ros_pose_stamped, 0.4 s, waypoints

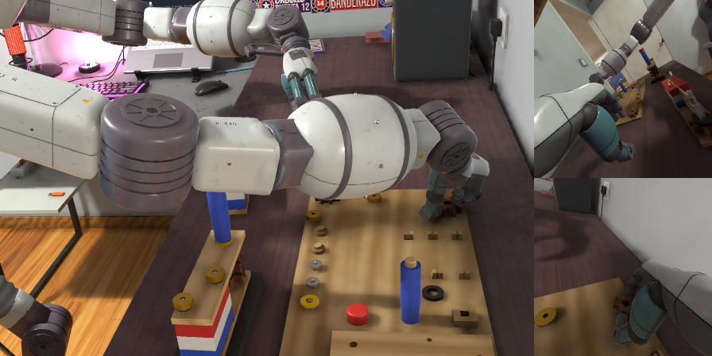R 959 -60 11, -15 21 -97, 83 56 0, 24, tips 24 27 133, 25 88 135, 9 54 93. L 725 207 99, 8 -42 -90, -15 89 -43, 60, tips 21 -18 153, 30 -98 154, 6 -99 154. Base. Camera 666 -1069 634, -2 89 -46, 100 -2 -10
right_pose: {position: {x: 0.9586, y: -0.0600, z: 0.0110}, orientation: {x: -0.467, y: -0.875, z: -0.059, w: 0.116}}
right_gripper: {position: 0.0236}
right_thumb: {thumb_x: 0.0241, thumb_y: 0.0269, thumb_z: 0.1332}
right_index: {index_x: 0.0251, index_y: 0.0878, index_z: 0.1353}
right_middle: {middle_x: 0.0088, middle_y: 0.0541, middle_z: 0.0926}
left_pose: {position: {x: 0.7253, y: 0.2070, z: 0.0991}, orientation: {x: -0.084, y: 0.972, z: -0.219, w: 0.020}}
left_gripper: {position: 0.0605}
left_thumb: {thumb_x: 0.0213, thumb_y: -0.0175, thumb_z: 0.1534}
left_index: {index_x: 0.0298, index_y: -0.0982, index_z: 0.1545}
left_middle: {middle_x: 0.0060, middle_y: -0.0987, middle_z: 0.1545}
base: {forward: 0.0000, left: 0.0000, turn_left: 0.000}

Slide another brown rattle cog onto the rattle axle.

right_pose: {position: {x: 0.9586, y: -0.0601, z: 0.0113}, orientation: {x: -0.467, y: -0.875, z: -0.059, w: 0.116}}
right_gripper: {position: 0.0077}
right_thumb: {thumb_x: 0.0251, thumb_y: 0.0321, thumb_z: 0.1314}
right_index: {index_x: 0.0263, index_y: 0.0813, index_z: 0.1328}
right_middle: {middle_x: 0.0088, middle_y: 0.0531, middle_z: 0.0886}
left_pose: {position: {x: 0.7255, y: 0.2067, z: 0.0995}, orientation: {x: -0.084, y: 0.972, z: -0.219, w: 0.020}}
left_gripper: {position: 0.0592}
left_thumb: {thumb_x: 0.0212, thumb_y: -0.0173, thumb_z: 0.1533}
left_index: {index_x: 0.0297, index_y: -0.0988, index_z: 0.1545}
left_middle: {middle_x: 0.0060, middle_y: -0.0985, middle_z: 0.1544}
base: {forward: -0.0001, left: 0.0002, turn_left: 0.000}
